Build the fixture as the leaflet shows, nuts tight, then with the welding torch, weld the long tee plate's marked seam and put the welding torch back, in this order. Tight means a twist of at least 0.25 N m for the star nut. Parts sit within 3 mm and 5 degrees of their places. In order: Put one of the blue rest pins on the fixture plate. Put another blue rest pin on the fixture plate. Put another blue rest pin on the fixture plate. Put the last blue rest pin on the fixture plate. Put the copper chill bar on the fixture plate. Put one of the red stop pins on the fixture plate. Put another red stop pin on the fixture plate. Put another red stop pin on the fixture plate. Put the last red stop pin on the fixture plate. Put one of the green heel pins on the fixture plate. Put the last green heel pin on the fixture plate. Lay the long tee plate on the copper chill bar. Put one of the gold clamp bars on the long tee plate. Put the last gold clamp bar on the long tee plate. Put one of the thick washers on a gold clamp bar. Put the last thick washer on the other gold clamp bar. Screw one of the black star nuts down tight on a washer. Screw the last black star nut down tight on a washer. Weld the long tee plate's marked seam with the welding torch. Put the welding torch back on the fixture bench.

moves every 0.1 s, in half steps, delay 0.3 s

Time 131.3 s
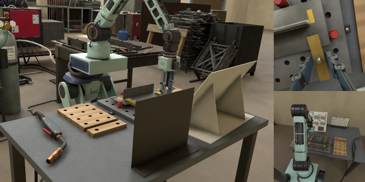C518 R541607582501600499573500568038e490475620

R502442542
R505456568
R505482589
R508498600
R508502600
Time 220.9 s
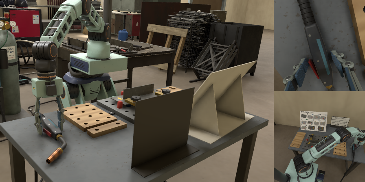C518 R425617488506599490582500558055e433508573

R498500499500500500490
R498500499500500500490
R498500499500500500490
hold
hold
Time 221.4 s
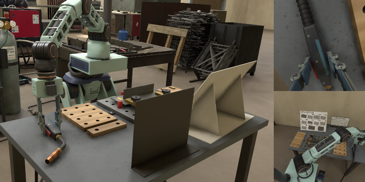C518 R425617488507599491582500558041e433508573

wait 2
R502494501497498495500
R501484502495498488500
R502468507492498477500
R503454511490498470500
R505448520491496466500
R506450529496494465500
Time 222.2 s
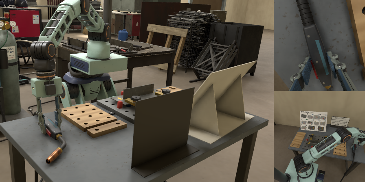C518 R425615489515598488581494559041e428506575

R504454535498492464500
R504454535498490464500
R505456539498488464500
R506458543500488465500
R505462547502488465500
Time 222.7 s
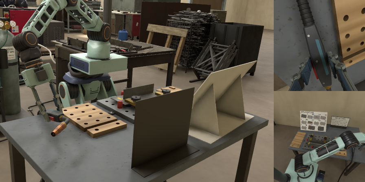C518 R426604496544589485573475564041e411502584

R506466552505486470500
R504470570510480480500
R503472590517476491500
R499474596520474495500
R498478599522474496500
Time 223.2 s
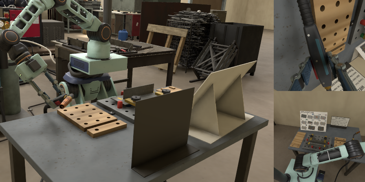C518 R427595509569572494553455572041e400503589

R495482601522474496500
R498482599520474495500
R497482601522472496500
R497482601522474496500
R497482601522474496500
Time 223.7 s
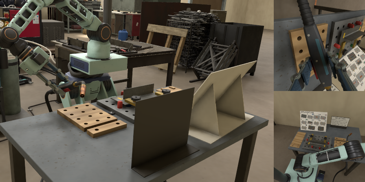C518 R427590535570568522534441574041e400497593

R497482601522474496500
R498482599522472496500
R498484598523472499500
R500490571522474504500
R502494544522474511500
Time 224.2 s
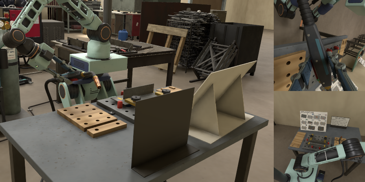C518 R427585561563560549514428568041e402492596

R502498528521474514500
R501498523519474514500
R501498523519474514500
R502498521518474516500
R503498520516476515500
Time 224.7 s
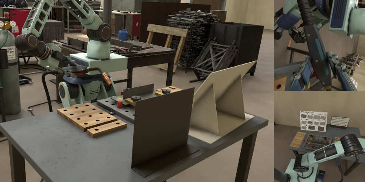C518 R427584576544553573504418557041e408492592

R503498518515478513500
R502498513514482510500
R502498509510488507500
R501498504507494504500
hold
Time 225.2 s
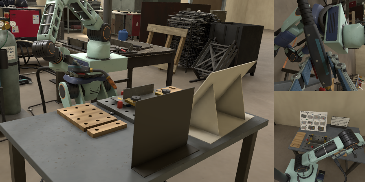C518 R428584581519546587503411546041e416494586

hold
hold
hold
R500496500503500503500
hold
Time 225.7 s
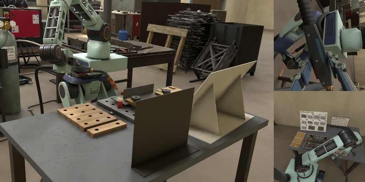C518 R428584582515544589503410544041e417495585

hold
hold
hold
hold
R504504495
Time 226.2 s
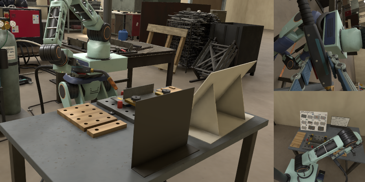C518 R428584582515543589504410543041e418495585

R509512490
R512514487502498501500
R510512486
R507506492
R503500497501500502500
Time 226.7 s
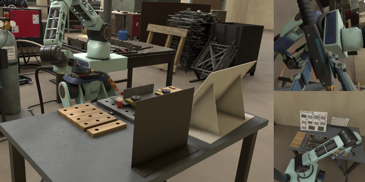C518 R429586581514543589503410543041e418497583

hold
hold
hold
hold
R505502497
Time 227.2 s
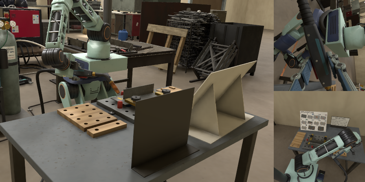C518 R430588579514544589503410544041e419498582

R510508493
R518516489
R520520487
R513512491
hold
R501496502
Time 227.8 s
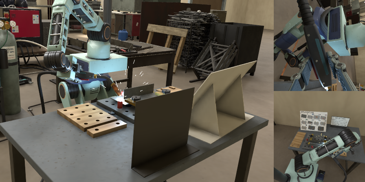C518 R434592577513544589503410544041e420501580

hold
R503498503
R503498503
R503496503
R503496503
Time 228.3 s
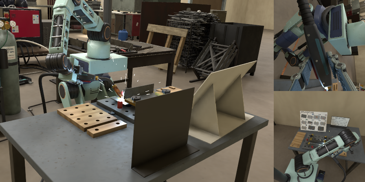C518 R435592577514544589503410544041e420502580

R503496503
R503498503
R503498503
R505496504
R505496504
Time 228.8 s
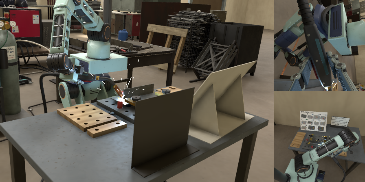C518 R435592578513544589503410544041e421501580

R503496503
R501496502
R503498503
R503498503
R503496503
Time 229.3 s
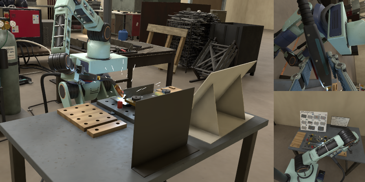C518 R436592579513544589503410544041e421500580

R503496503
R503498503
R503498503
R503496503
R503496503
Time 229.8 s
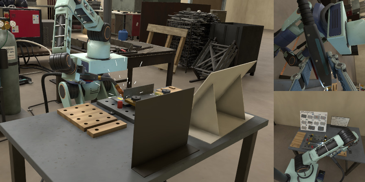C518 R437592580513544589503410544041e421500580

R503496503
R503496503
R503496503
R503498503
R503498503
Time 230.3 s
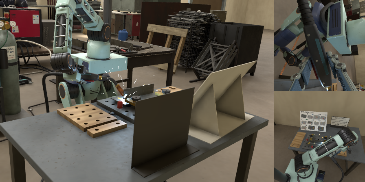C518 R438592580514544589503410544041e422499581

R503496503
R503496503
R503496503
R503498503
R503498503
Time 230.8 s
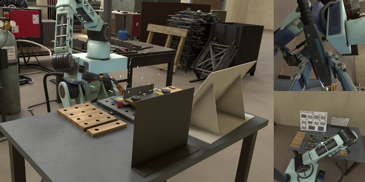C518 R439592581514544589503410544041e422499581

R503498503
R503496503
R503496503
R503496503
R503498503
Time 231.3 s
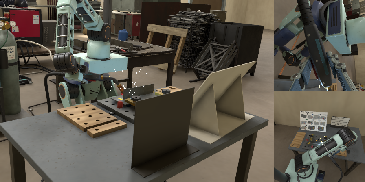C518 R440592582513544589503410544041e422498581

R503498503
R503496503
R503496503
R503496503
R503498503
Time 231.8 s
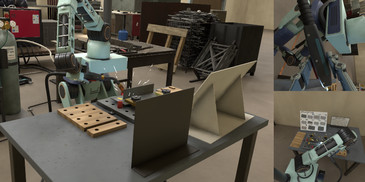C518 R441592583513544589503410544041e423498581

R503498503
R503496503
R503496503
R503496503
R503496503
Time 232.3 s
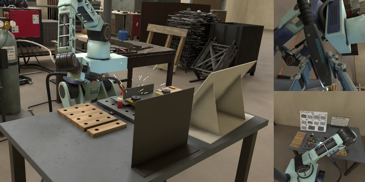C518 R442592584513544589503410544041e423497582

R503496503
R503498503
R503498503
R503498503
R503496503
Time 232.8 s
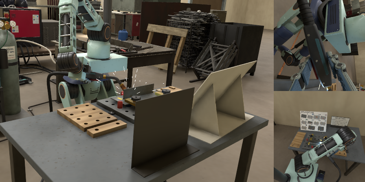C518 R443592585513544589503410544041e423497582

R503496503
R503496503
R503498503
R503498503
R503496503
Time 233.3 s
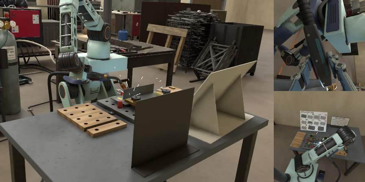C518 R444592585513544589503410544041e424496582

R503496503
R503498503
R503498503
R503496503
R503496503
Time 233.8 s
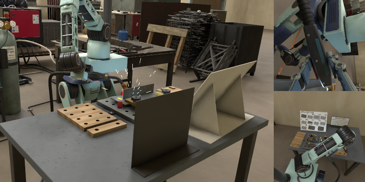C518 R445592586513544589503410544041e424496582

R503498503
R505498504
R505496504
hold
hold
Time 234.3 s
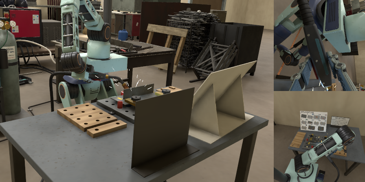C518 R446592587513544589503410544041e424495582

hold
R501498502
R503498503
R505496504
R503496503
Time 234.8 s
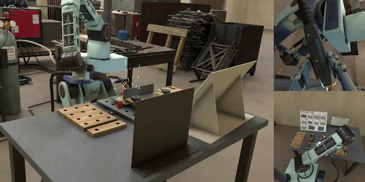C518 R446592588513544589503410544041e425495582

R503496503
R503496503
R503496503
R503498503
R503498503
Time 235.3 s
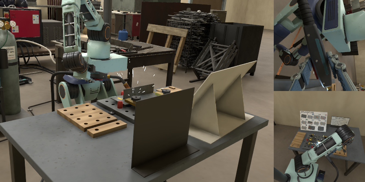C518 R448592589513544589503410544041e425495583

R503496503
R503496503
R503498503
R503498503
R503496503
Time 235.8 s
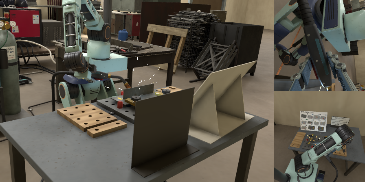C518 R448592589513544589503410544041e425494583

R503496503
R503498503
R503498503
R503496503
R503496503
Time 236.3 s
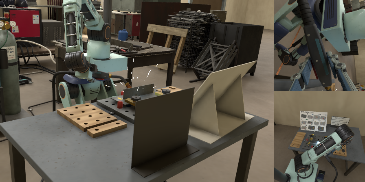C518 R449592590513544589503410544041e426494583

R503498503
R503498503
R503496503
R503496503
R503496503
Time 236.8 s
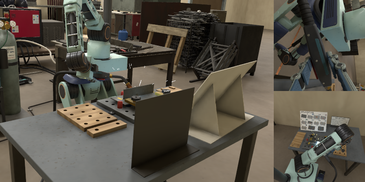C518 R450592591513544589503410544041e426493583

R503498503
R503498503
R503496503
R503496503
R503498503
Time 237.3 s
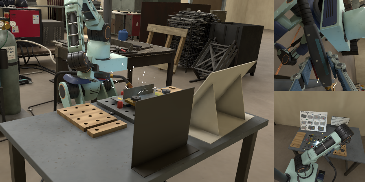C518 R451592592513544589503410544041e426493583

R503498503
R503496503
R503496503
R503498503
R503498503
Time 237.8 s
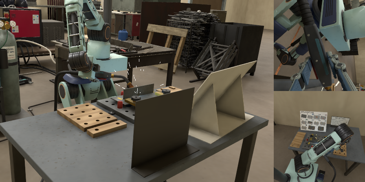C518 R452592593513544589503410544041e427493584

R505496504
R505496504
R503496503
R503496503
R503498503
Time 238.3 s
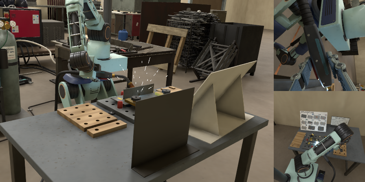C518 R453592594513544589503410544041e427492584

R503498503
R503496503
R503496503
R503498503
R503498503
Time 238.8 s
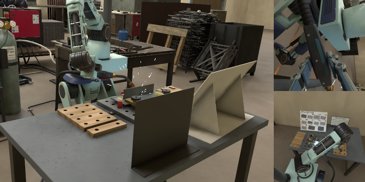C518 R454592594513544589503410544041e427492584

R503496503
R503496503
R503498503
R503498503
R503496503
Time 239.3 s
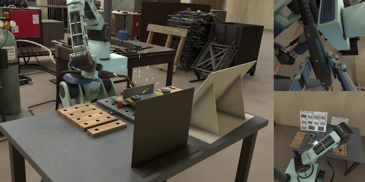C518 R455592595513544589503410544041e428492584

R503496503
R503498503
R503498503
R501496502
R501496502
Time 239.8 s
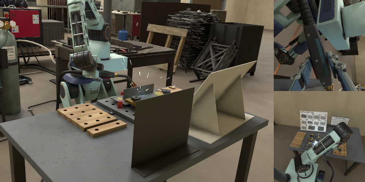C518 R456592596513544589503410544041e428491584

R503498503
R505498504
R503496503
R503496505
hold
